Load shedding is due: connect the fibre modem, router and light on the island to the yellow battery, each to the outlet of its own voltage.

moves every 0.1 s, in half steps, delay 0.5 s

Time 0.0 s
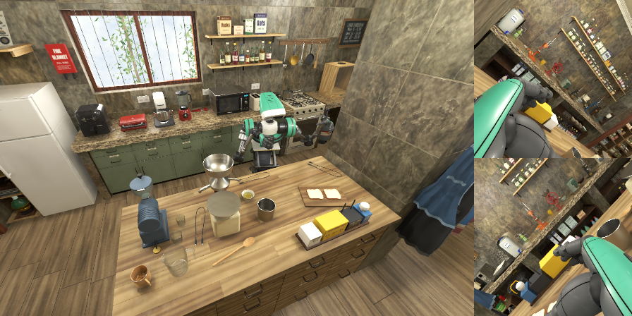C536 R573704584592511464464497407096t515488623i521606624m504606625r487607622l472604602e503778633 L683689625421498438439508579096t515512623i521394624m504394625r487393622l472396602e690772703

hold
Lm500502500
Li498500500m500519499r500511501l500502501
Li496500500m500544485r500542494l502524507
Li495500500m502555462r502563467l506554496
Lm502541456r503551448l507561468
Li498500500m502517469r502523457l505538455
Ll501511465
Lm500501494l500500486
Lm500500496r500500498l500499494
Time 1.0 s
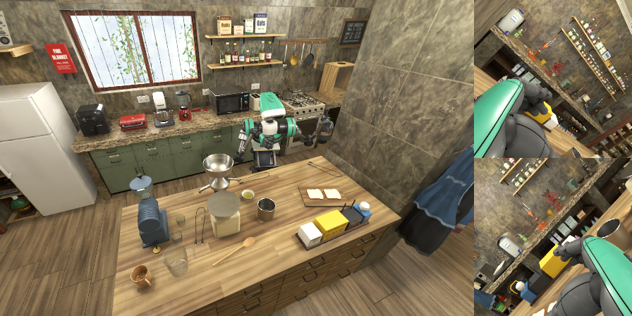C536 R573704584592511464464497407096t515488623i521606624m504606625r487607622l472604602e503778633 L683689624421499438439508579080t515512623i517394624m504439609r488437613l474423609e690772703

Lr500500498 B500497499
Lr500500498 B499491495
Lr500500498 B497482491
Lr500500498 B495472486
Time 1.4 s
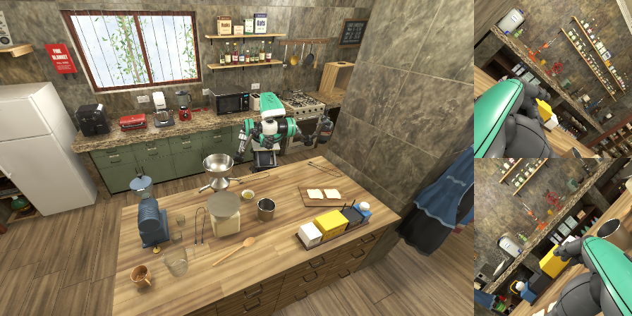C536 R573704584592511463464497407096t515488623i521606624m504606625r487607622l472604602e503778633 L683689624421499438439508579072t515512623i515395624m506456578r490460570l478462563e690772703

B493463482
Lr500499499 B492456478
B491451476
B491447473
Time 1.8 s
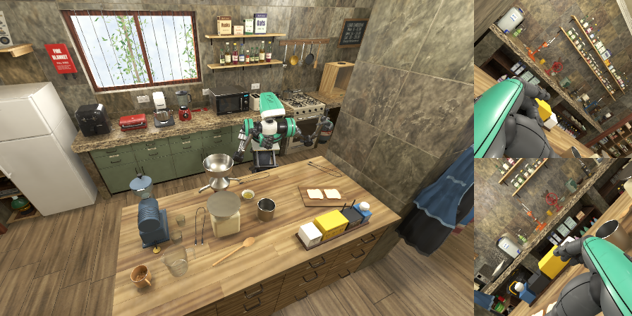C536 R566705584592512462462497408096t515488623i521606624m504606625r487607622l472604602e498778635 L677690623420498440440508580072t515512623i515394624m506456575r490460568l478461560e686772702

B490444472
B489442471
B489442472
B490445473
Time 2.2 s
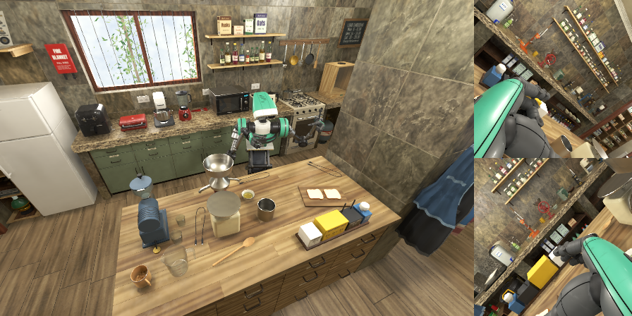C536 R543704587589511457457497410096t515488623i521606624m504606625r487607622l472604602e477778641 L655689619417498445445508583072t515512623i515394624m506456575r490460567l478461560e668772697

B491449475
B492455477
B494462480
B495470485
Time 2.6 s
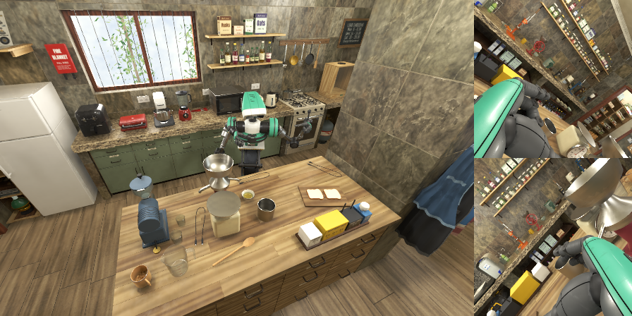C536 R509705593586511450450497414096t515488623i521606624m504606625r487607622l472604602e448778653 L624689616412499452452508587072t515512623i515394624m506456575r490460567l478461560e644772692

B496478490
B498488494
hold
hold
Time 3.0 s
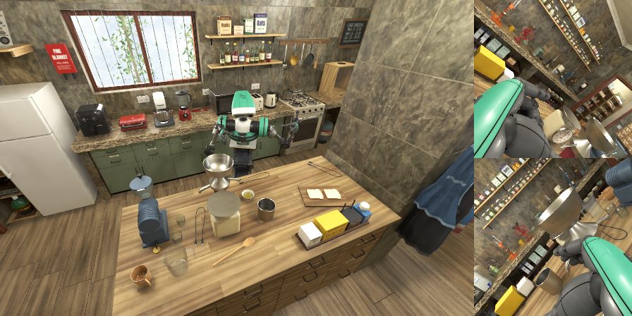C536 R482704600582511444444497417096t515488623i521606624m504606625r487607622l472604602e426778664 L598689615409499458458508590072t515512623i515394624m506456575r490460567l478461560e624772690

hold
hold
hold
hold
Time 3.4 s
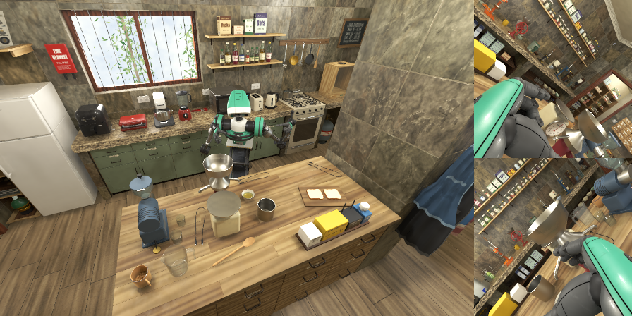C536 R474704603581511442442497419096t515488623i521606624m504606625r487607622l472604602e419778667 L591689615409499459459508591072t515512623i515394624m506456575r490460567l478461560e618772689

hold
hold
L486512491500502498500t500495501i500505501
L465526482499504494500t500489502i500510502
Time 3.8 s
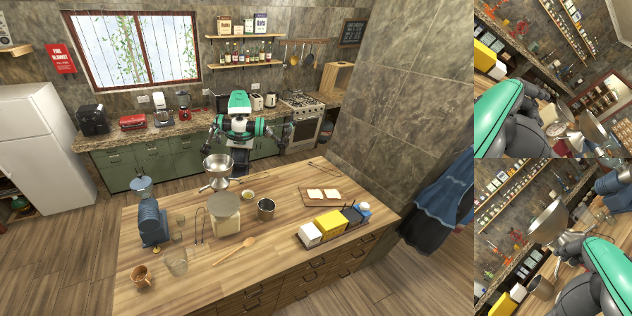C536 R474704602581511442442497419096t515488623i521606624m504606625r487607622l472604602e419778667 L591689615409499459459508591072t515512623i515394624m506456575r490460567l478461560e618772689

L447544470498508483500t500488501i500512501
L439560460498512473500t500489499i500513495
L436570455497514467500t500490494i500511491
L438574456497512467500t500489488i500512484
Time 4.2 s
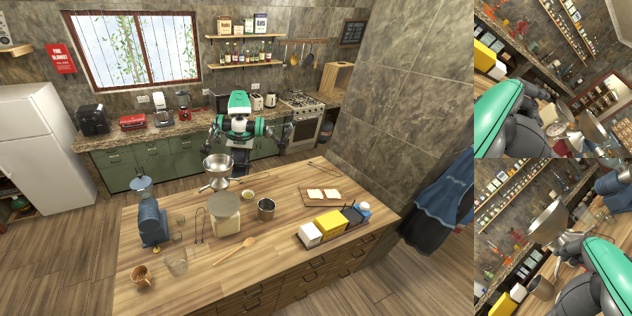C536 R475704602581511442442497419096t515488623i521606624m504606625r487607622l472604602e419778667 L590691614408500460460508591067t515509624i515398625m506456575r490460567l478461560e617772689

L440574456498510471500t501489484i501511487
L440576456498508471500t501490488i501510492
L440576456498506471500t501489493i501510498e511488507
L442576456498504473500t501490497i501506499e516482503
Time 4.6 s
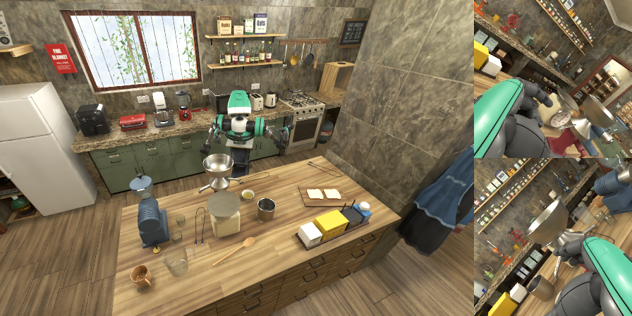C536 R475705602581511442442497419096t515488623i521606624m504606625r487607622l472604602e419778667 L577705606407517468471517594043t515494621i516416619m506456575r490460567l478461560e616774690

L442576456500502473500t501490499i501505500e517476496
L438576456500500473500t500497500i500501500
L434572455500498473500t499500499i500506498m500500498r500500498l501500498
L430570456502496474500t499504500i500502500m500500499r500500499l501500500
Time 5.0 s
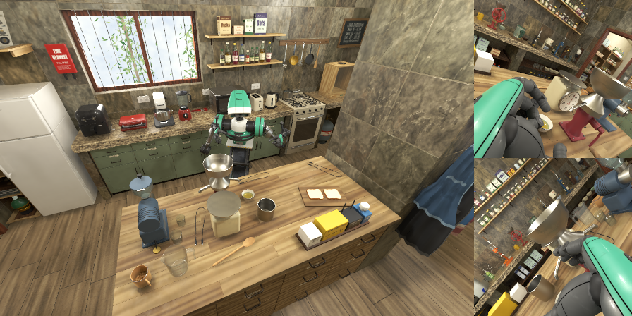C536 R475705602581511442442497419096t515488623i521606624m504606625r487607622l472604602e419778667 L564722596411536473481524595022t517480607i517429608m506456575r490460567l478461560e617773690

L426564455499494475500t500498500i500502500
L420558456497492479500m500500501r500500501
L417552459493488486500t501496500i500501500e490488426
L415546460492484490500t501495498i501507498m500500499r500500499l500500499e454544422
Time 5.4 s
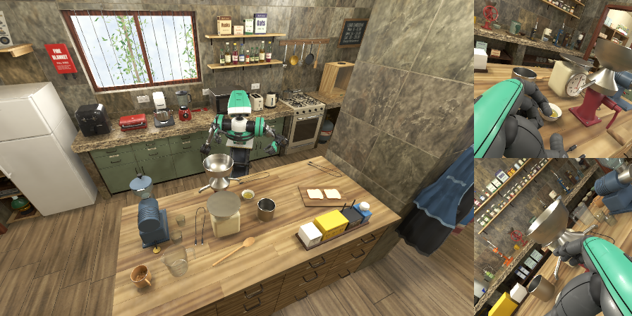C536 R475705602581511442442497419096t515488623i521606624m504606625r487607622l472604602e419778667 L551738587419552474486527595015t517475606i517434607m506456574r490460566l479461559e621767688

L416538465501482488500t500499500i500501500m500500501r500500499l500500499
L423534470514478485500t500497499i500503499m500500499
L435532477522478482500t500501501i499497501m500500501r500500501
L445536482526478483500i500498501l500500501
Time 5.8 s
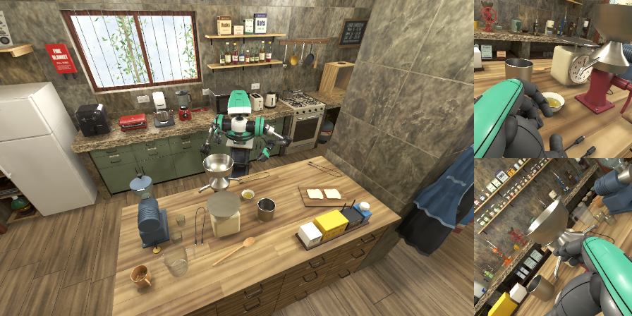C536 R475705602581511442442497419096t515488623i521606624m504606625r487607622l472604602e419778667 L537750579428562469486531594012t517473606i517434608m506456574r490460566l479461560e624759675

L456542486528480484500
L465550490530480484500
L475556492530482484500
L481558494528484484500
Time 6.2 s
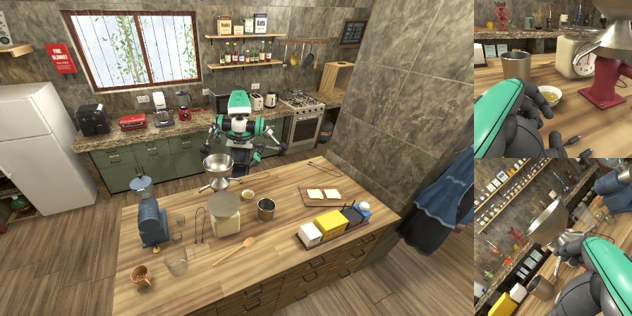C536 R475705602581511442442497419096t515488623i521606624m504606625r487607622l472604602e419778667 L521759573440571465475526594008t517469606i518437607m506456573r490460566l479461559e607771657

L488550497523488489500
L496536499516492493500
L500518500509496496500
hold
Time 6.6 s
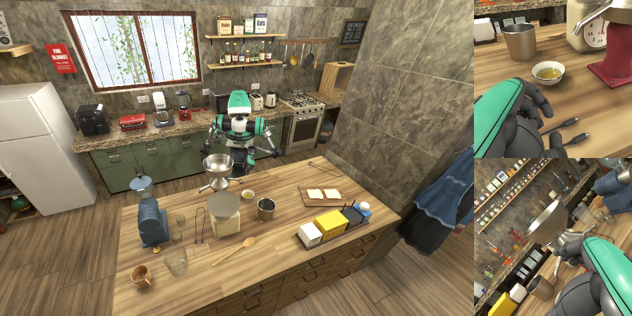C536 R475705602581511442442497419096t515488623i521606624m504606625r487607622l472604602e419778667 L514770571453584474464509593010t517471606i518435608m506456574r490460566l478461560e592774645

hold
hold
L495506495
L487512487
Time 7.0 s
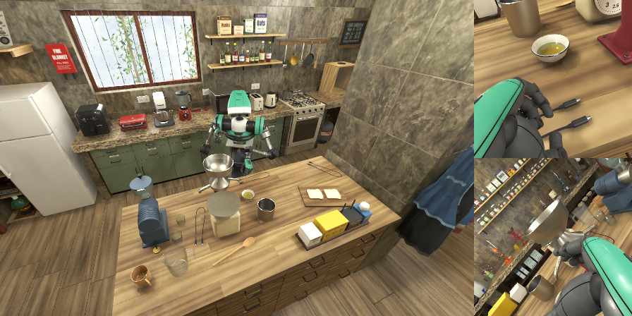C536 R475705602581511442442497419096t515488623i521606624m504606625r487607622l472604602e419778667 L513778570460590482458500591010t517471606i518435608m506456574r490460566l478461560e587774643

L476522480500498500500
L470528477498496500500
L471532475498494500500e475504490
L474534478500494502500e477504493
L483532486500496502500e484506498
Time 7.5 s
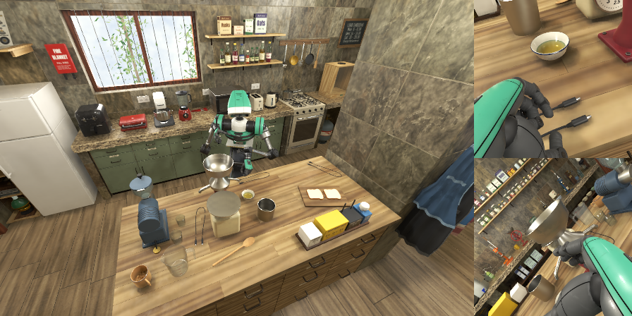C536 R475705602581511442442497419096t515488623i521606624m504606625r487607622l472604602e419778667 L511780569460590482458500591010t517471606i518435608m506456574r490460566l478461560e585775642

L493524492498496500500
L501516494
L506512491
L505514495
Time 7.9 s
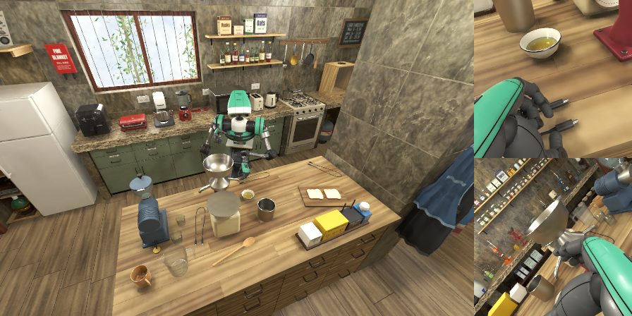C536 R475705602581511442442497419096t515488623i521606624m504606625r487607622l472604602e419778667 L506786564461590480455500589010t517471606i518435608m506456574r490460566l478461560e580776640

R500500498 L500518502
L499518504504500501500i499498501
hold
Li498497501
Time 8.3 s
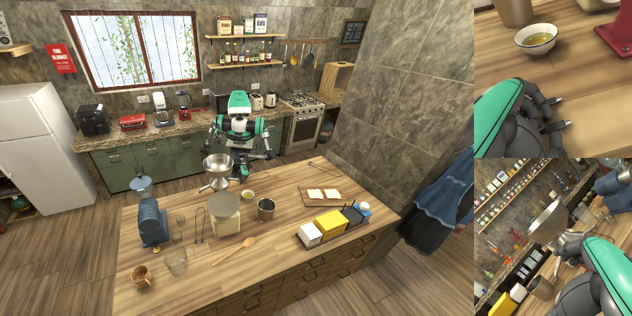C536 R475704603581511442442497419096t515488623i521606624m504606625r487607622l472604602e419778667 L506789562461590478454502589010t517471606i518436607m506456574r490460566l478461560e579776641

hold
hold
L500506500
hold
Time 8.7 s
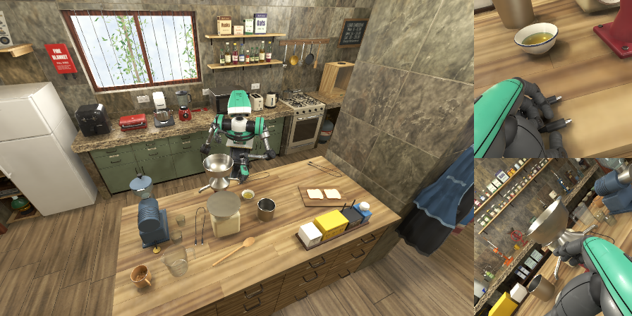C536 R475704602581511442442497419096t515488623i521606624m504606625r487607622l472604602e419778667 L505791563461590479454501589010t518471606i518435608m506456574r490460566l478461560e579777641

hold
Lt499501501
L500504500t499496501i500504501
L500502500
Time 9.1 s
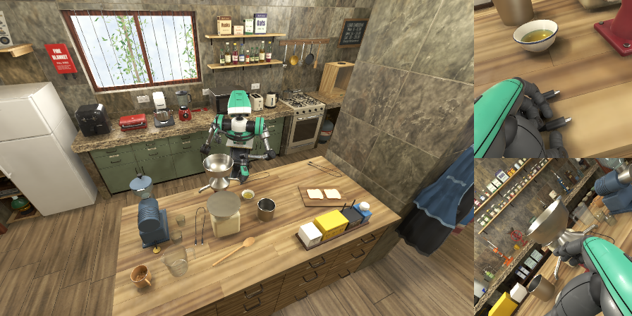C536 R475704602581511442442497418096t515488623i521606624m504606625r487607622l472604602e419778667 L505791563461590479454500589010t518471606i518435607m506456574r490460566l478461560e579777641

Li501505500
L500502500t500497500i501505500
Li501505500
Li500505500
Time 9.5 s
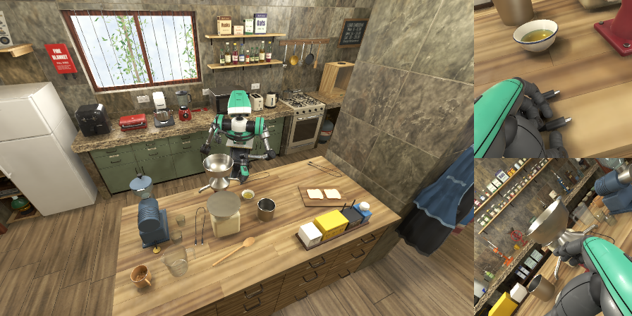C536 R475704602581511442442497418096t515488623i521606624m504606625r487607622l472604602e419778667 L505791563461590479454500589008t518470606i518436608m506457574r490460566l478461560e579777641

Lt500501500i500501500
Lt500494496i501507495m500500499r500500498l500500498
L500490500498500502500t501486492i503513491m500500497r500500497l501500497
L500468500495500503500t502479488i504519487
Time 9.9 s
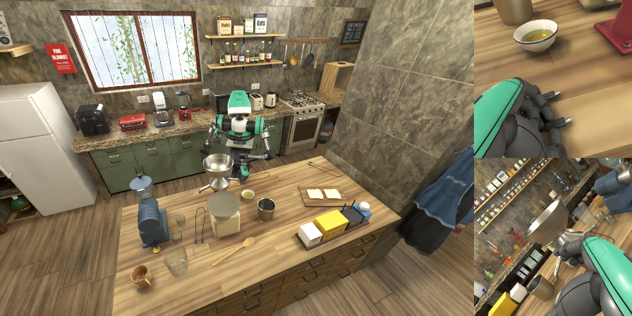C536 R475704602581511442442497418096t515488623i521606624m504606625r487607622l472604602e419778667 L505791563461590479454500589002t518466607i519442608m506457574r490460566l478461560e579777641

L501436496488502510500t501484492i503515491m500500497r500500497l501499497
L501410494482504518500t501489494i502512494m500500497r500500497
L502396492476504523500t501492496i502509495m500500497l501500498e521486497
L502392490474504525500m500500497r500500497l500500498
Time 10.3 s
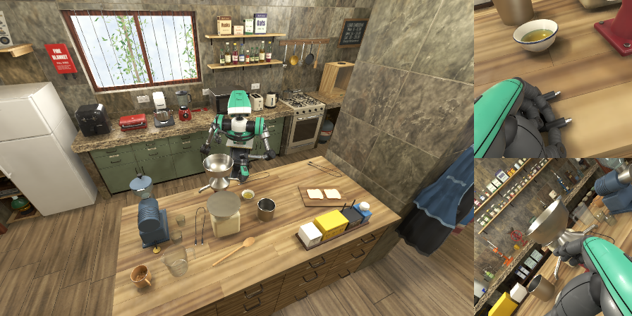C536 R475704602581511442442497419096t515488623i521606624m504606625r487607622l472604602e419778667 L505791563461590479454500589000t518465605i519444607m506457573r490460565l478461558e579777641

L500392490474504525500m500500497l500500498
L500394490476504523500
L500392490479506522500m500500497r500499497l500499498e503484486
L501392488483506521500m500500497e498476479
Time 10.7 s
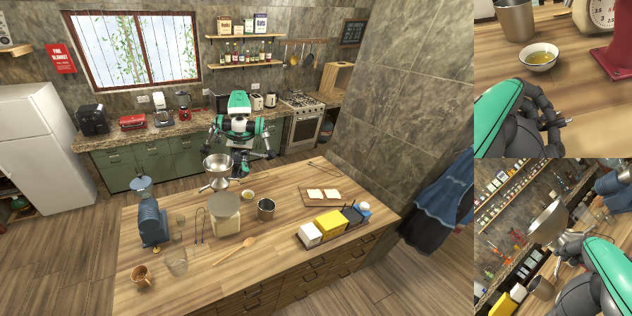C536 R475704602581511442442497418096t515488623i521606624m504606625r487607622l472604602e419778667 L505773561451581470455506589000t518465606i522444608m506456569r490460561l479460555e581775641

L503392488492506517500l500499498e490468469
L501390488501506515500m500499498r500499499e478456460
L498390489505506513500e473448457
L498390489506506511500
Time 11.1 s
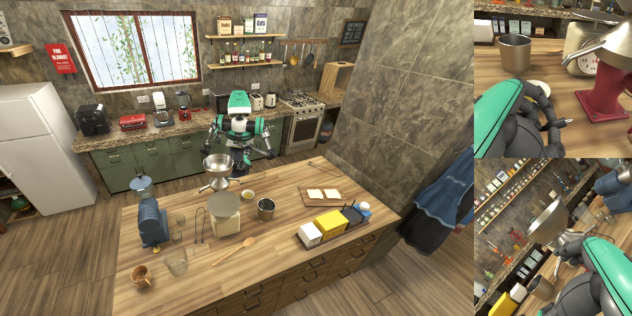C536 R475704602581511442442497418096t515488623i521606624m504606625r487607622l472604602e419778667 L504750559437566459456514589000t518465606i520444608m506456566r490460559l479460553e583772639

L501392488504506511500t502490494i500509494r499498499l500499500
L501390488501504513500t502491495i500508495
L500390490498504516500t502490495i501509495
L500390490494504517500
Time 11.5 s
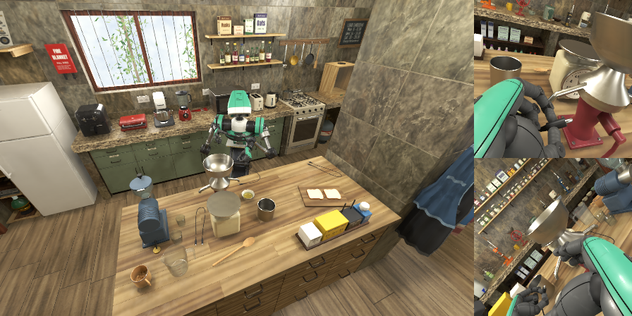C536 R475704602581511442442497419096t515488623i521606624m504606625r487607622l472604602e419778667 L504727556428557461459510591000t518465606i520444608m506456563r490459557l478459551e579763631

L500392490492504517500t501488493i502511493
L502392492492504517500t501492495i501509495e482440482
L502392492492504519500e483438484
L502392492492504519500t501490495
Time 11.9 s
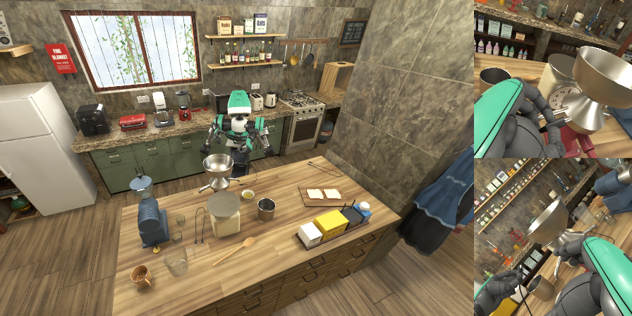C536 R475704602581511442442497419096t515488623i521606624m504606625r487607622l472604602e419778667 L504704554421550465462505592000t518465606i519444607m506455562r490457556l478458551e572751624

L501390494492504519500t501488494i502511494
L503390497492504519500t502486492i503513492
L502392498492504517500t502484491i503515490
L502392498492502517500t502482489i503517488e485428503
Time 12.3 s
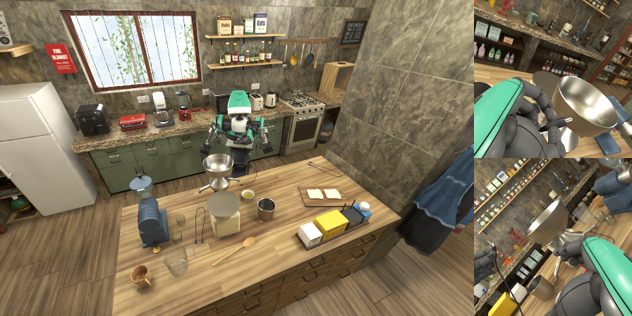C536 R475704602581511442442497419096t515488623i521606624m504606625r487607622l472604602e419778667 L504678552414537466465504593000t518465606i519444607m506455562r490457556l478458551e567739620

L504392501492502519500t502480488i504518487e501420506
L505392505494504519500e503422513
L512394511494504517500e509420516
L518394522494504517500e505428522
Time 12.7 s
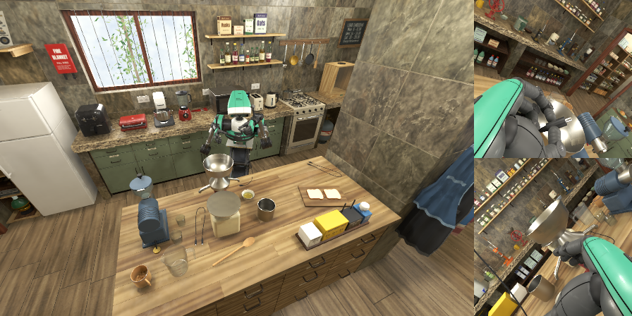C536 R475704602581511442442497419096t515488623i521606624m504606625r487607622l472604602e419778667 L504657551409526467467505594000t518465606i519444608m506455562r490457556l478458551e562725618

L531406538497502516500
L537416553499502514500t502482489i504517488
L546434561503502513500t501487492i503513491m500499499r500499499l500500499
L548452568506502511500t501491495i502509494
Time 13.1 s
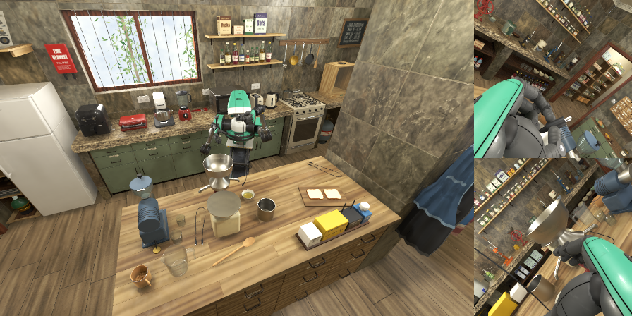C536 R475704602581511442442497419096t515488623i521606624m504606625r487607622l472604602e419778667 L505634552406512469470505595000t518464606i519444608m506455562r490457556l478458551e562707621

L550470571508502508500t501492496i502508495
L550482571511504507500t501491495i502509494
L548488570513504507500t501488494i502512493m500500501
L548494570517502506500t501486492i502513491r500501500l501500501
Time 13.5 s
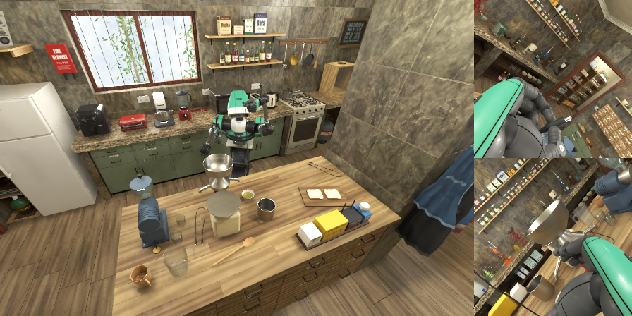C536 R475704602581511442442497418096t515488623i521606624m504606625r487607622l472604602e419778667 L512616562404502471471502596000t518465606i519444608m506455562r490457556l478458551e564697625

L548496570517502506500t501484491i503515490
L548496570517500506500t502483489i503517488
L547496572519500506500t502481488i504518487e527480516
L547496572519500506500e527478518
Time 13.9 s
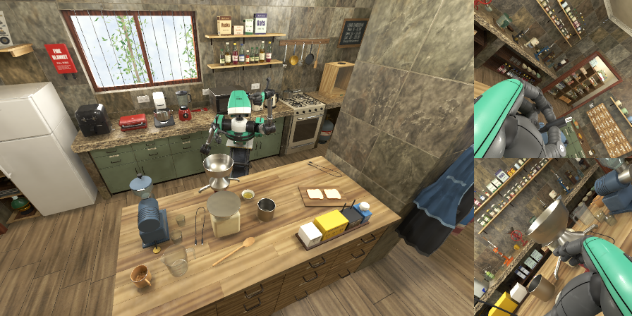C536 R475704602581511442442497418096t515488623i521606624m504606625r487607622l472604602e419778667 L523611577404498473473493596000t518465606i519444608m506454562r490456555l478458550e569696626

L541496562515502505500e521482515
L529496545509502504500e518488512
L515498526505500503500e517496508
Lt502483489i504517488
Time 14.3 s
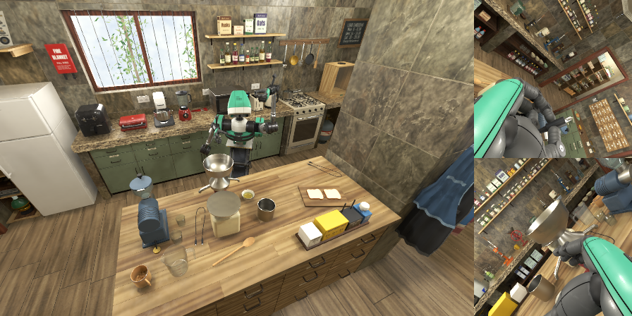C536 R475704602581511442442497418096t515488623i521606624m504606625r487607622l472604602e419778667 L533611591404497473474479594000t518465606i519444608m506454562r490457555l478458551e574693629

Lt501487492i503513491m500500499r500499499l500500499
L500500500t500491495i502509494
Lt500492496i502509495
hold
